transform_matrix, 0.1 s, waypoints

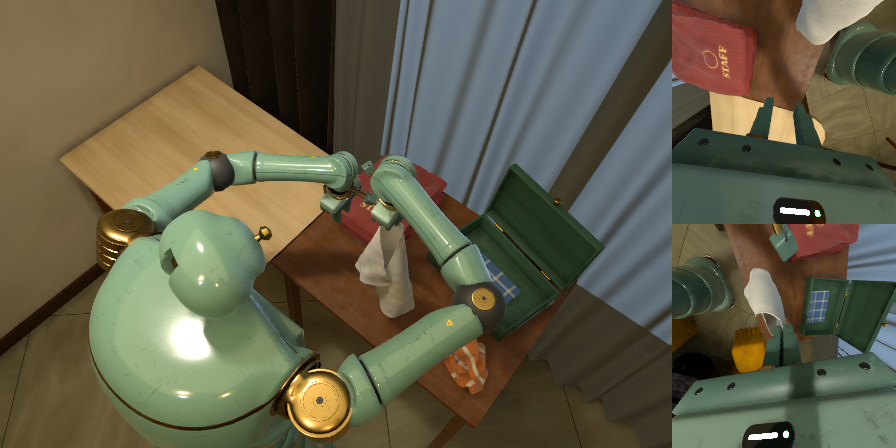R 481 -84 577, 24 1 -97, 97 -1 24, 2. L 510 93 399, 9 0 -100, -100 0 -9, 29. Base. Camera -142 -387 1615, 43 33 -84, 63 -78 2
right matrix: 0.002 0.971 0.238 0.481 1.000 -0.005 0.011 -0.084 0.012 0.238 -0.971 0.577; gripper: 0.002
left matrix: -0.004 -0.996 0.094 0.510 -1.000 0.004 0.000 0.093 0.000 -0.094 -0.996 0.399; gripper: 0.029
base: 0.000 0.000 0.000

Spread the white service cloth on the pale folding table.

right matrix: 0.001 0.971 0.239 0.480 1.000 -0.004 0.010 -0.082 0.010 0.239 -0.971 0.577; gripper: 0.000
left matrix: -0.004 -0.995 0.095 0.509 -1.000 0.004 -0.002 0.094 0.001 -0.095 -0.995 0.399
base: -0.037 0.074 -0.012
